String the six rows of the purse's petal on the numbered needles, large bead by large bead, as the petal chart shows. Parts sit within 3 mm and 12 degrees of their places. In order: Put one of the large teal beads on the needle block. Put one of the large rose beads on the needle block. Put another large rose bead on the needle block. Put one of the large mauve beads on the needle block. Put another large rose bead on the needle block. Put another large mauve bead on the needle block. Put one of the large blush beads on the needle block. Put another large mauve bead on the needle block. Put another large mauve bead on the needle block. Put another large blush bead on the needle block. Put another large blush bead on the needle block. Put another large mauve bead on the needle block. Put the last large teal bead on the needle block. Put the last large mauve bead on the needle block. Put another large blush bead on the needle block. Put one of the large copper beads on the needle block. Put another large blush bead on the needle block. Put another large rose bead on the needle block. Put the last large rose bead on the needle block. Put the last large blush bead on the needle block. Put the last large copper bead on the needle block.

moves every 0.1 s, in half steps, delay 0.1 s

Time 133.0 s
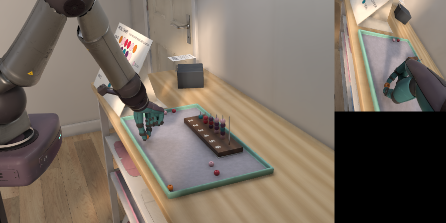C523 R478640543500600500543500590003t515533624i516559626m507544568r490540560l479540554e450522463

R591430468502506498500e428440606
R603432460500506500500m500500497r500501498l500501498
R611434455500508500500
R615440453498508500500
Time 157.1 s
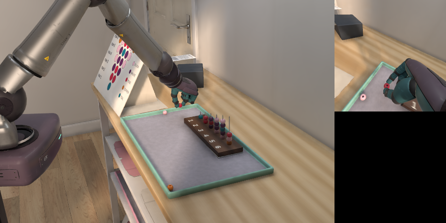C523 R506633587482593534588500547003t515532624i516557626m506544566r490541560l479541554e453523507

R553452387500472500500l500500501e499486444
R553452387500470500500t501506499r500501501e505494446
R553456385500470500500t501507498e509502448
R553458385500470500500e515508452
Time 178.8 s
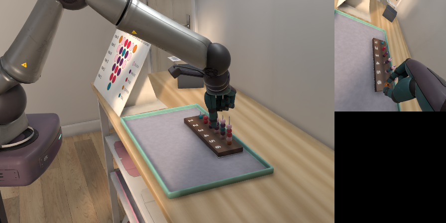C523 R528617514500600500525500597003t515534625i516559626m506545562r490542556l478542551e450520471

R557482553500516498500
R535494531500508498500
hold
hold
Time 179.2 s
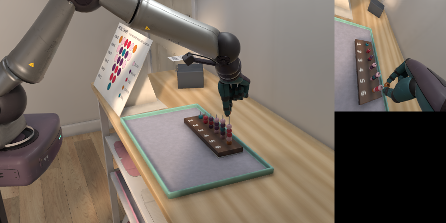C523 R538614523500600500535500594003t515534625i516559626m506545562r490543556l478542551e455522478

hold
R498498498
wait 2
R498502498
R500506496t502511497
R500510496
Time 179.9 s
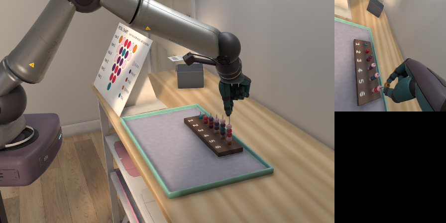C523 R538615523501600500535500594003t515534625i516559626m506545562r490543556l478542551e455522478

R500512498
R498512498
R498512498
R498512498
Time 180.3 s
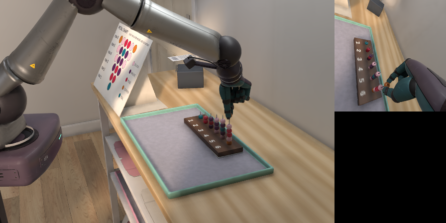C523 R539617523500600500535500594003t516534625i515559626m506545562r490543556l478542551e456523478

R498512498e506506508
R498512500e506506508
R498512500
R498514498
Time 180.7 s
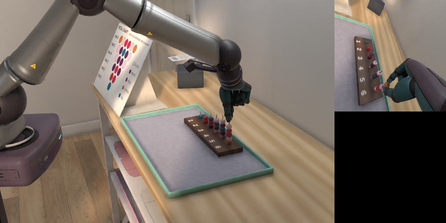C523 R539619523501600500535500594003t516534625i515559626m506545562r490543556l478542551e457524479

R498514498t500508498i501492498
R496512498t500503499i500497499
R498508498t500499500i500501500
Rt500497500i500503500
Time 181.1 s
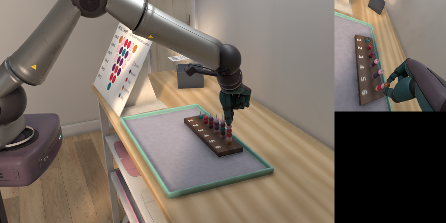C523 R539622523500600500535500594004t516534625i515560626m506545562r490543556l478542551e458525478

R498500498t500495500i499505500
Rt499493499i499507499m500499505r500498504l501498503
Rt499496500i499504499m500498507l501497504
Rm500499508r500498507l500499504
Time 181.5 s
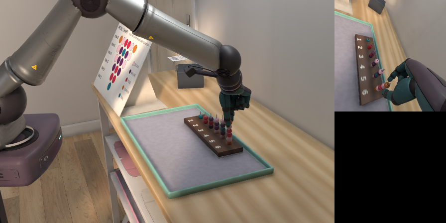C523 R538622523501600500535500594012t516528624i515566626m506545565r490542558l479541553e458525478

Rt500501500i500499500m500500504r500500504l500499502
Rm500501503r500500504l500500502
Rm500500502
Rm500500502r500500502l500500502
Rm500500502r500500502
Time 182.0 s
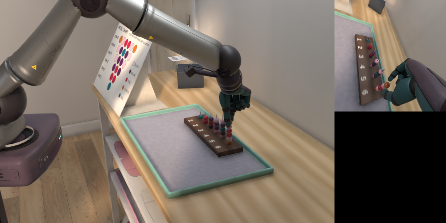C523 R538622523501600500535500594012t515528624i515566626m507544572r490541565l478539557e458525478

R498498498l500500502
Rm500500502r500499501
Rl501500501
Rl501500501
hold
R498492498
R498478498500500502500
R492458494t499488500i500511500
R480436484t500476500i500523500
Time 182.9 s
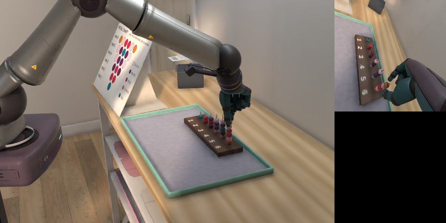C523 R539621523500600500535500594012t515528624i515566626m507544574r490540566l479539559e458525478

R461424469t500467500i500532500
R441422453t501474499i501525499
R425434442t500483498i501516497
R416452434
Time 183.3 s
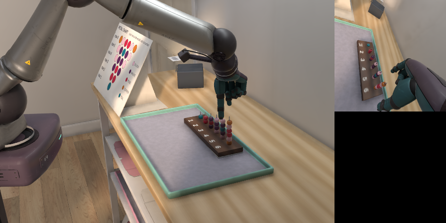C523 R533610518500600500535500594061t515495625i515599626m507544575r490540566l479539559e450518477

R427474442
R447498457
R469510477
R486510488
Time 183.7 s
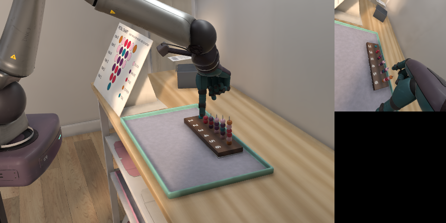C523 R521604508500600500535500594071t515488623i515606624m507544575r490540566l479539559e438510473

hold
hold
hold
hold
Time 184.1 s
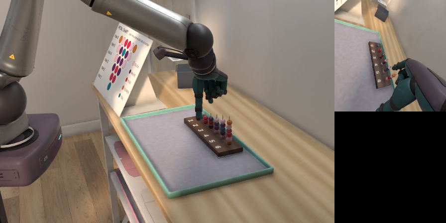C523 R520605507500600500535500594072t515488623i515606624m507544575r490540566l479539559e437510473

hold
hold
hold
hold
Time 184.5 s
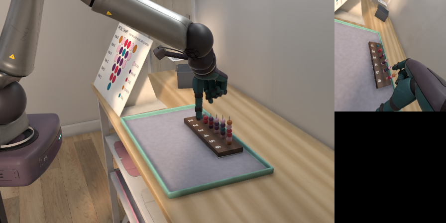C523 R520605507500600500535500594072t515488623i515606624m507544575r490540566l479539559e437510473

hold
hold
hold
hold
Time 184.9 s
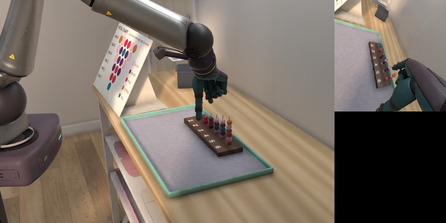C523 R520605507500600500535500594072t515488623i515606624m507544575r490540566l479539559e437510473

done
